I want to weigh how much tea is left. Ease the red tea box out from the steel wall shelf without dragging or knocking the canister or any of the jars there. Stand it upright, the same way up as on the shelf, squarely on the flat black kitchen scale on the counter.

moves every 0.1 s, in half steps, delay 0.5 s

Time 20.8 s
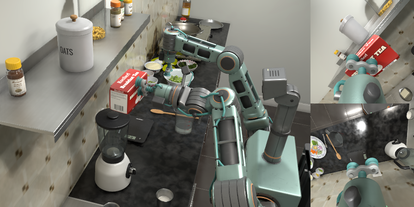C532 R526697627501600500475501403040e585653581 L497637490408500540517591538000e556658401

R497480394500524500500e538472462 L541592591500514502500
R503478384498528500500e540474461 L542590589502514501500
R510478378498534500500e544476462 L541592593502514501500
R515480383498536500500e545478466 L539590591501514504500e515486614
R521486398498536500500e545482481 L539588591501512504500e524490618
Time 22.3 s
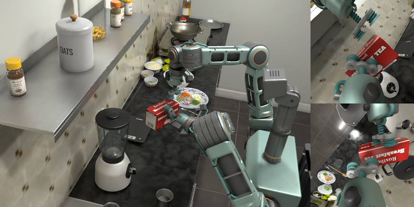C532 R531696574500600501430500429000e605644574 L526705557428502570530591529000e551657467

hold
hold
hold
hold
hold
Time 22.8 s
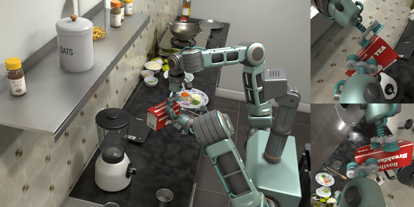C532 R531703573500600500430500429000e604646583 L527707558429500570530591530000e551658470

R500498502501500498500
hold
hold
L498500500500500500530
hold
hold
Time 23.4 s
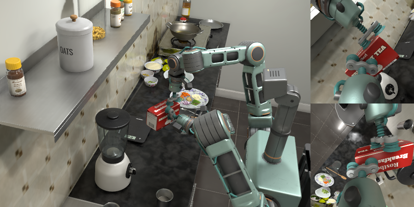C532 R531703573499600499430499429000e604646584 L527707558429500570529591529000e551658470

R500498500 L500500500
hold
hold
R500502502 L501498498
R502508516501504498500 L512500489
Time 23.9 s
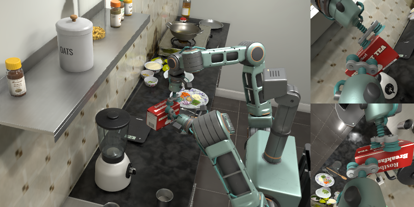C532 R531703574499600499430499429000e604646584 L527707558429501570530591529040e551658469

R504516534501506498500 L523500476e540476503
R508528558501510498500 L531500459e563462495
R513540577502514500500 L531498443e575458486
R511548594504518499500 L521500433e568462475
R507554603503520497500 L506500433e541472467
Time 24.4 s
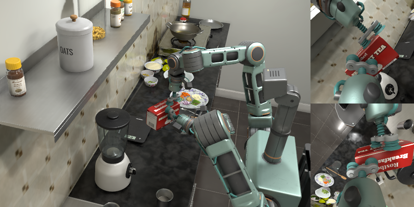C532 R531703574499600499430499429000e604646584 L527706558429500570530591530040e551658470

R501560607503522497500 L496502443e517484469
R495562608503524497500 L493502463e505490478
R492562609501526498500 L496500483
R489562608501528498500
R481564608503530497500 L502500500
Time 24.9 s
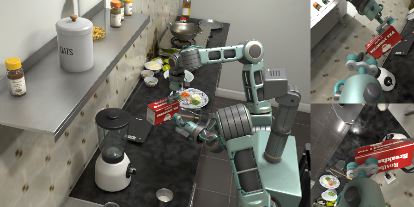C532 R533713594499600499421498438000e606650595 L534706544429500570529591530040e566650467

R471564602503532497500
R462566596503536497500
R452568590501538498500
R441568586502540500500
R433568582502542500500
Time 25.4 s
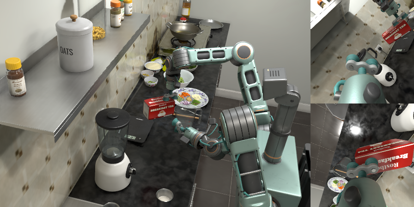C532 R531730623499600499409499459000e603660609 L533706538429500570529591530040e568647462

R432572576502542500500
R434580567501540498500
R447590554501532498500
R460598540502526500500
R479588522502516500500
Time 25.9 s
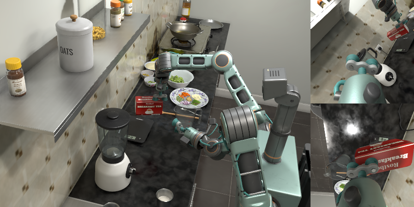C532 R519748647499600500400499492000e586674616 L533707537429500570529591530040e568647462

R492572508501508498500
R498552500500504498500
R499538496
R499520496500502498500
hold
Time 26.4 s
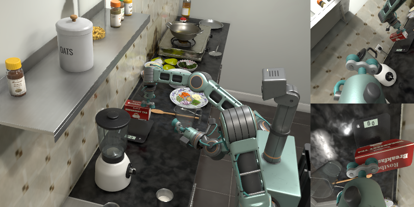C532 R505772663499600501403499523000e564700615 L532707537429500570529591530040e568647462

hold
hold
hold
hold
R503500497
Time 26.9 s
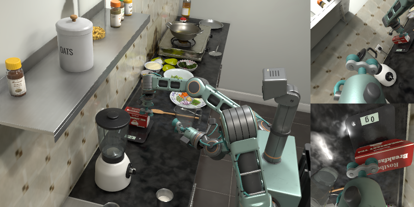C532 R505783663499600501403498526000e563709617 L533707537429500570529591530040e568647462

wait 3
R503502497
R503506495
R501508494
R500508492497500497500
R501508494
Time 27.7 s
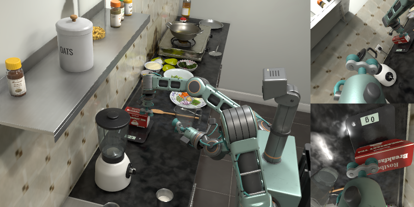C532 R505783663499600501403498526000e563709617 L533707537429500570529591530040e568647462

R501510494
R501510496
R503510495
R503508497
R501508498
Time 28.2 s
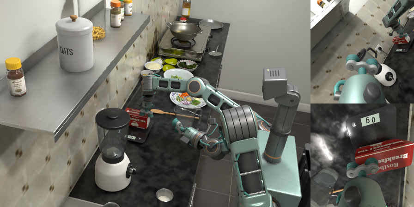C532 R505784662499600501403499526000e563709617 L533707537429500570529591530040e568647462

R501510498
R501510498
R500500500500500498500
R500498500
hold
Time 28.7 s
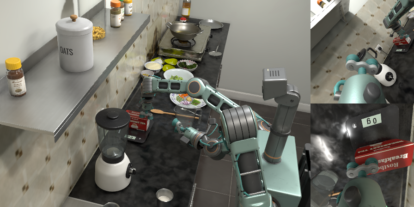C532 R505787661499600501403499526000e563710618 L533707537429500570529591530040e568647462

hold
hold
hold
R504500499499500496530
hold
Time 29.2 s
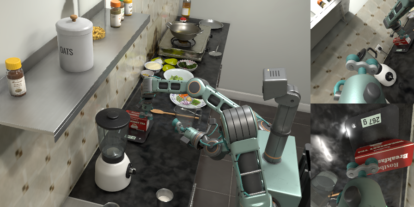C532 R504788661498600501403498526000e563710618 L533707537429500570529591530040e568647462

hold
R501500498
hold
hold
hold
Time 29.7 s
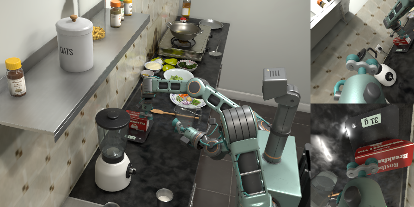C532 R504788661499600501403498526000e563710618 L533707537429500570529591530040e568647462

hold
R500496500
R500486500
R502474500
R505460497
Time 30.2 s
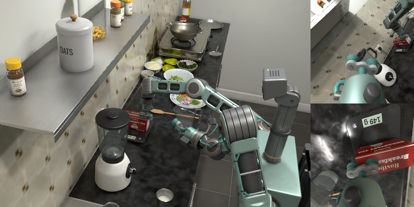C532 R505788661500600500403500526040e562711617 L533707537429500570529591530040e568647462

R509448496
R519440493
R527440493
R533442492
R535446491
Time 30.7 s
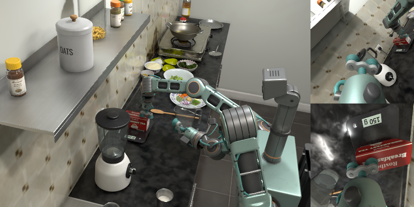C532 R505785661500600501403500526040e563709617 L533707537429500570529591530040e568647462

R533452490498498499500
R527458491
R517468494
R512480497
hold
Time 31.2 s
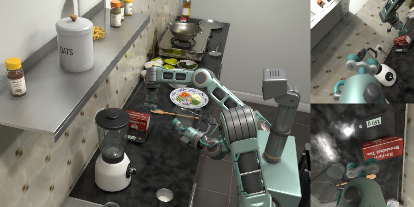C532 R510770660500600501403500526040e569696618 L533707537429500570529591530040e568647462

R502498500
hold
hold
hold
hold
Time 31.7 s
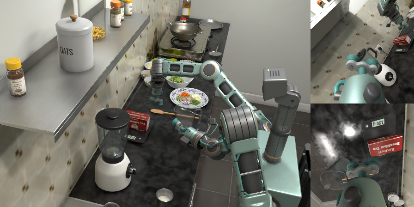C532 R516760658500600500403500525040e576688619 L533707537429500570529591530040e568647462

R498500500
hold
hold
R500500500
hold
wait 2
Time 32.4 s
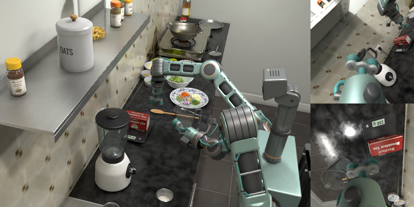C532 R516760658500600500403500525040e576688619 L533707537429500570529591530040e568647462

hold
hold
hold
hold
hold
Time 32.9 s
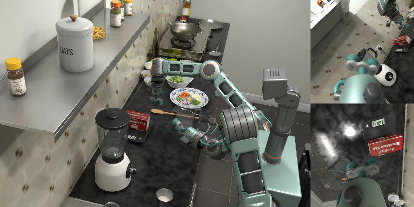C532 R516760658500600500403500525040e576688619 L533707537429500570529591530040e568647462

hold
hold
hold
hold
hold
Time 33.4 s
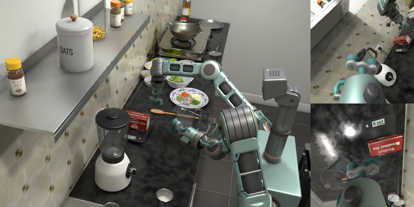C532 R516760658500600500403501525040e576688619 L533707537429500570529591530040e568647462

done
